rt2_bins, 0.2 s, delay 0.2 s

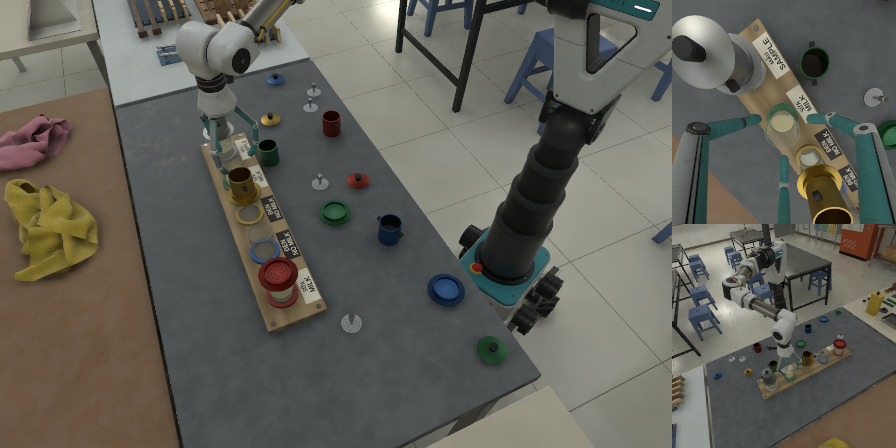R 594 -567 108, 0 0 -100, -5 100 0, 78, tips 0 -46 200, 39 23 200, -39 23 199. Base. Camera 998 184 860, -44 -44 -78, -69 73 -2

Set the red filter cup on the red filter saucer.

0 92 139 132 128 128 132 137 128 128 128 128 128 128 128 128 128 128 128 128
